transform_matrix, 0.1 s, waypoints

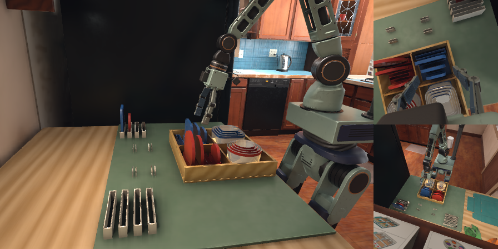R 477 -85 142, 27 0 -96, 1 -100 0, 102. Base. Camera 718 786 408, -20 -93 -32, -98 19 4
matrix: 0.964 0.007 0.267 0.477 0.007 -1.000 0.000 -0.085 0.267 0.002 -0.964 0.142; gripper: 0.102
base: 0.000 0.000 0.000

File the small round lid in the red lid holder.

matrix: 0.964 0.006 0.267 0.503 0.005 -1.000 0.002 -0.103 0.267 0.000 -0.964 0.157
base: 0.000 0.001 0.000
